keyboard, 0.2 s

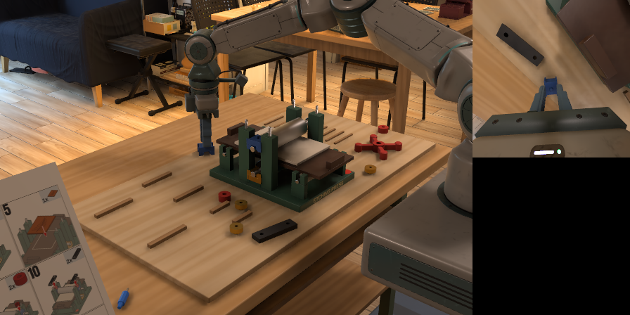R -81 566 1317, -1 100 0, 19 0 -98, 22. Base. Camera 615, -1 42 91, 100 2 0

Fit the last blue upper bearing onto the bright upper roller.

> d1 r1 x22
